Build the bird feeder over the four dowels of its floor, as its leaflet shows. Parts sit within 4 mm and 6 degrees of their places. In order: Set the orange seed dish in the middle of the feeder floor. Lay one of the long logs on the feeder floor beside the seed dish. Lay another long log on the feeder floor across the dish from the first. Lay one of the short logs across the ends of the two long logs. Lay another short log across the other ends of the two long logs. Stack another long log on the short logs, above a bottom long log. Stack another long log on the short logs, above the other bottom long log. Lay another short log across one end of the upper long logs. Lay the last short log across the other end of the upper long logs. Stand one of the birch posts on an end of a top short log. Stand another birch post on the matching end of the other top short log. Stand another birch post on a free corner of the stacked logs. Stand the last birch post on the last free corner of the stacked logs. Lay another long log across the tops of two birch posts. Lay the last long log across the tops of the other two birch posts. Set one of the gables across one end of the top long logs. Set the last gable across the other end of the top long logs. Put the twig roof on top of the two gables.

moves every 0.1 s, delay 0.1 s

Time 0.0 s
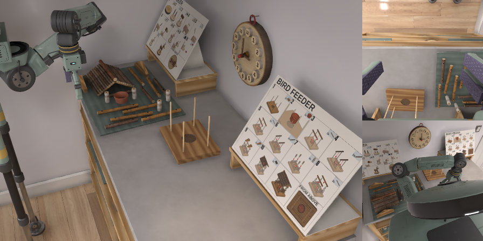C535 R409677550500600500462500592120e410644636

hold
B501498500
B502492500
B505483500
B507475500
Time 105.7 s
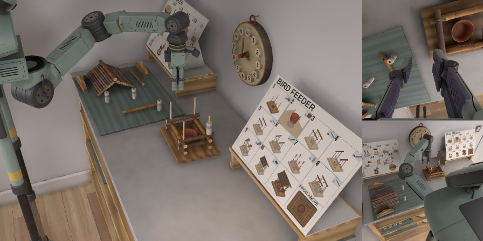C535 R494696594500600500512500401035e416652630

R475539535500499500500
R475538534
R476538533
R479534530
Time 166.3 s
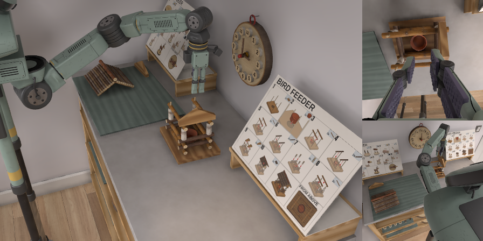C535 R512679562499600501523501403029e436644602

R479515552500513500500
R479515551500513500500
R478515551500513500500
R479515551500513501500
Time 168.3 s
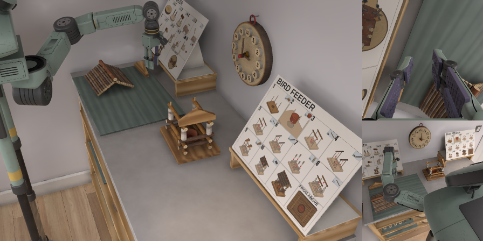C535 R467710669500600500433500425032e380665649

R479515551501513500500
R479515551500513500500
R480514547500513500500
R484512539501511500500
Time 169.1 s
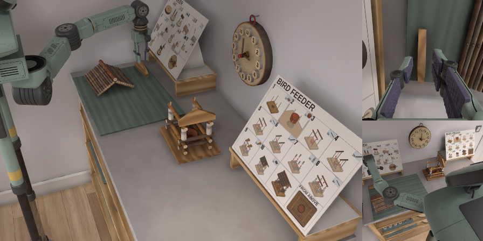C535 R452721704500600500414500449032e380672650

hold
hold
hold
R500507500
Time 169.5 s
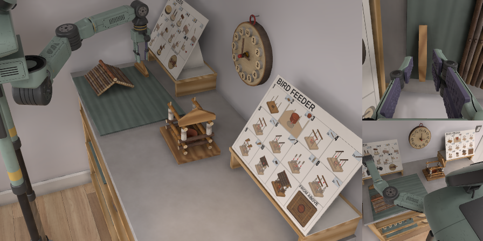C535 R451721705500600500413500450032e380672650

R501515499500501500500
R501522499
R500523500
R499518500
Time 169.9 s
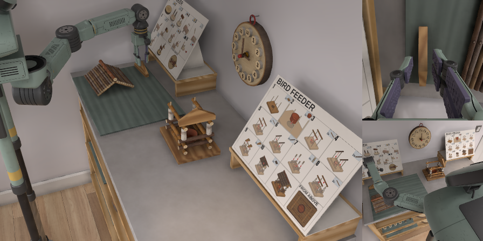C535 R452726705500600500413500451032e380675651

R500511500
R501505500
hold
hold
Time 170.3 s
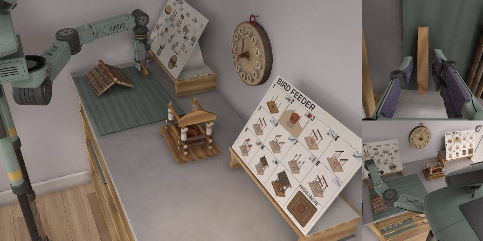C535 R452732705500600500413500451032e379677651

R500500500500500500476
hold
hold
hold
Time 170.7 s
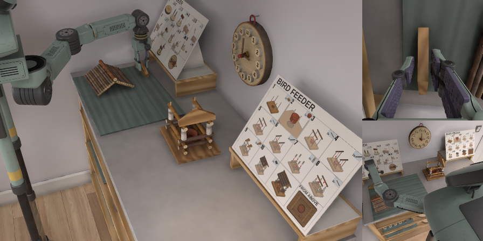C535 R452732705500600500413500451024e379677651

hold
hold
hold
hold
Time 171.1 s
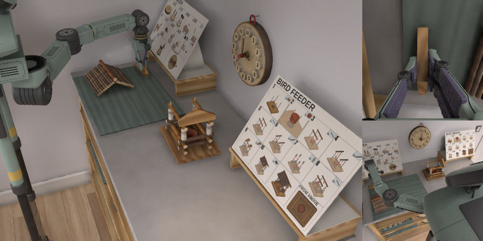C535 R452732705500600500413500451015e379677651

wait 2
R500492499
R501482496500499500500
R506470485500495500500
R512465473500491500500
R517469461500487501500
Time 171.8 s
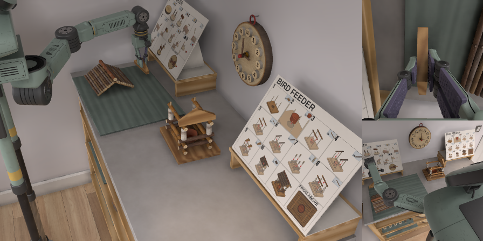C535 R453725703500600500414500449015e379674651

R520477452499485501500
R522483449499484500500
R522484449499483500500
R522484449500483500500
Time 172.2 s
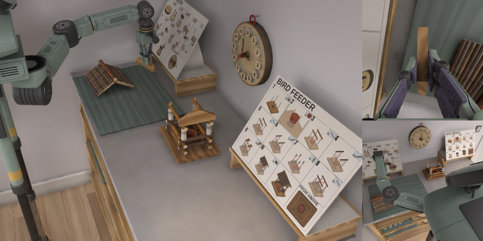C535 R461715684500600501426500432015e378668650

R522483448499483500500
R522483449499483500500
R522483449499483500500
R522484450500484500500
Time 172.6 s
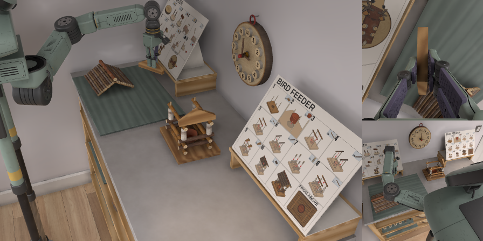C535 R470708663499600500445500416015e382663648

R522484449500483500500
R522485448500483500500
R522486448500483500500
R522486448499483499500
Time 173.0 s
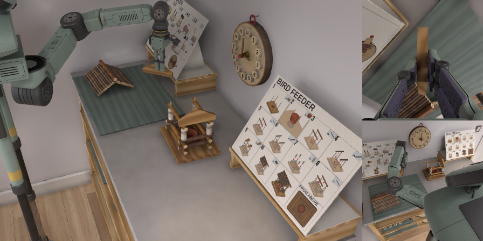C535 R479701642499600501467500406015e391657645

R522486448499483499500
R522486450500483500500
R522485448500483500500
R522486449500483500500
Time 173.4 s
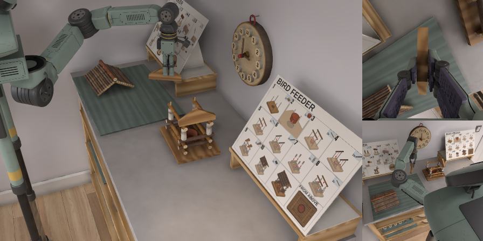C535 R488695620499600500491500400015e402652638

R522486448499483499500
R522488450500483500500
R522492449500483500500
R520498455500485500500
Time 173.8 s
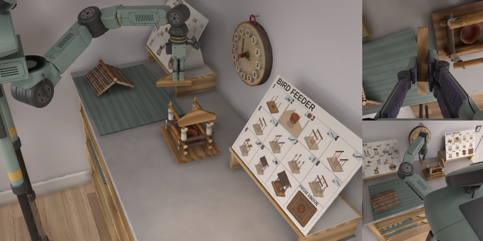C535 R498690599499600500515500401015e415646628

R516504463500488499500
R510506475500492499500
R506505485500495499500
R503503493499497500500
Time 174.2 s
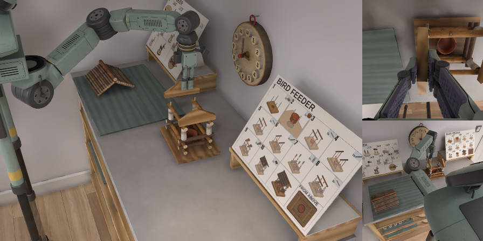C535 R505690583499600500533501405015e424645619

hold
hold
hold
R500503500501500500500
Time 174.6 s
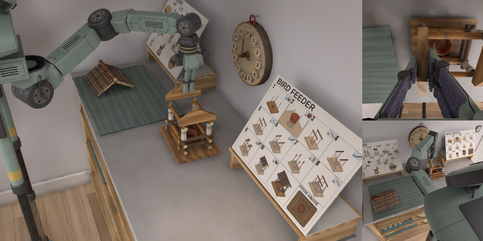C535 R505691581499600500535500406015e425645619

R501506500502500501500
R501508500
R500509500
R499510500
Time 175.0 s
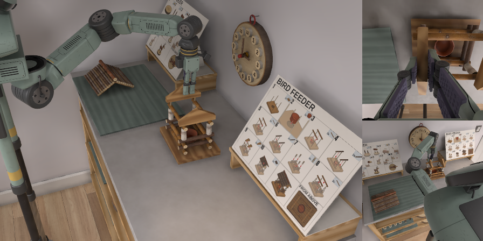C535 R506694581498600501535502406015e426646618

R500509500
R500508500
R500506500
R500503500
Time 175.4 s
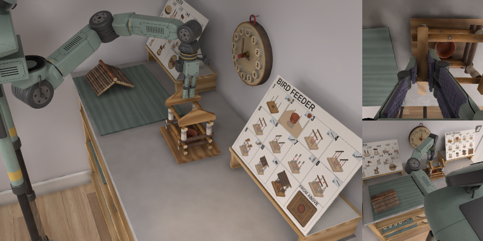C535 R505698581498600501535502406015e426647619

hold
hold
R500501500500500500510
R500501500500500500509
hold
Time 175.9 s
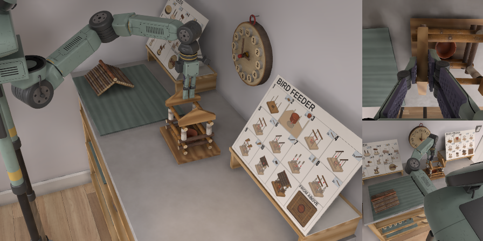C535 R505698581499600501535502406018e426648619

hold
R500495500
R500487500
R500473500
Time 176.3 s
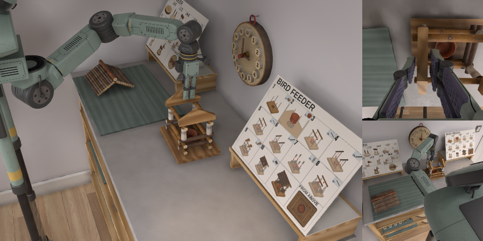C535 R505697581499600501535502406024e426648619

R500458500
R493454507500504500500
R481465520500509500500
R471484532500513500509
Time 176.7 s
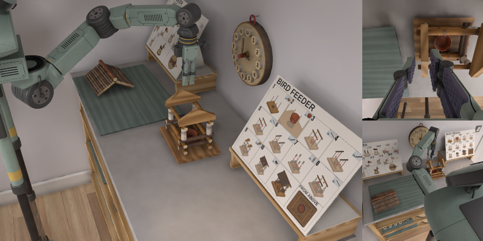C535 R504681583499600501531502405024e424642616

R465503538500515500500
R462514540500516500500
R462518541500517501500e460516536
R462518541500517501500
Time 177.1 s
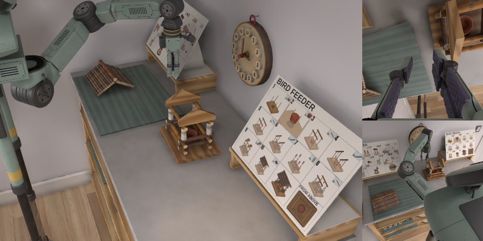C535 R489682598500600502510502401033e410641628

R462518540499517501500
R461517541499517501500
R462517540500517501500
R462518541500517500500
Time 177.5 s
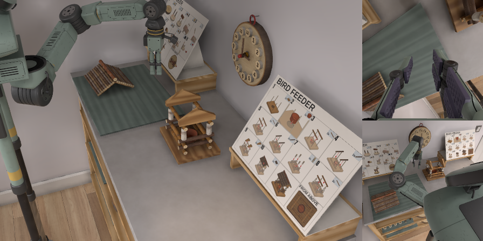C535 R473689615500600501486501401033e392649641

R462517540500517500500
R462516539500517501500
R461517540500517501500e454508506
R463517540500517501500e454504502
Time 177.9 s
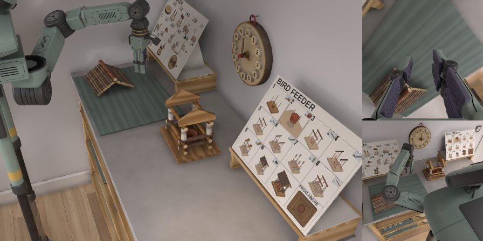C535 R457696632500600501462501408033e373657648

R462517540500517501500e456508501
R463517540500517500500e459506498
R462517541500517500500e459506496
R461516540500517501500e463511496
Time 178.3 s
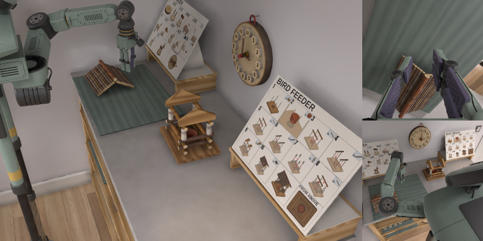C535 R441703649501600501440501420033e354660648

R463516539500516501500e467514496
R463517540500517500500e468504492
R463517539500517500500e470502491
R464515537500516501500
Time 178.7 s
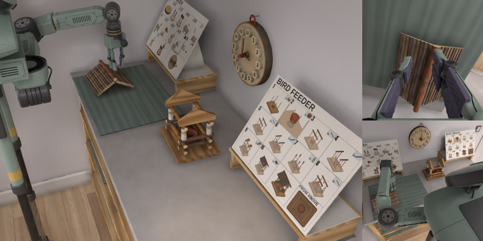C535 R425710665501600500423501437033e339664646

R470513531500513501500
R477510525501510500500
R485507517501507500500
R492504509500504500500
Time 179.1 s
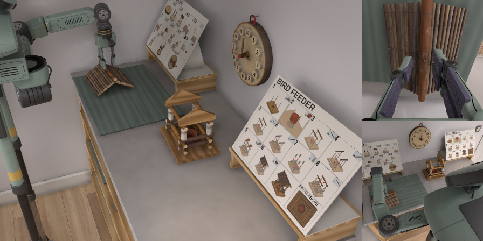C535 R413715677501600500413501451033e331667643

hold
hold
hold
hold
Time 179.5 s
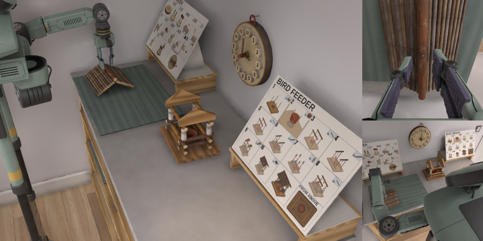C535 R412716679500600500412500453033e330668643

R501504500
R501509500501501500500
R500512500
R500513500
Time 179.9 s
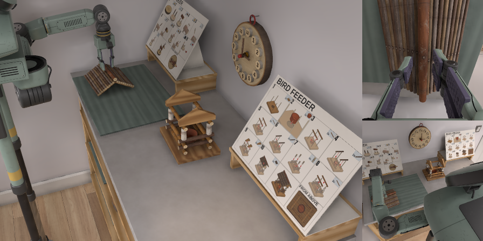C535 R412718679500600501411501454033e330669643

R500510499
R500507499
hold
hold
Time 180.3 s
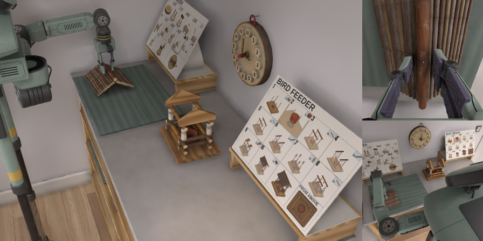C535 R412722678500600501411501454033e329671643

R500500501500500501476
hold
R500501500500500500500
hold
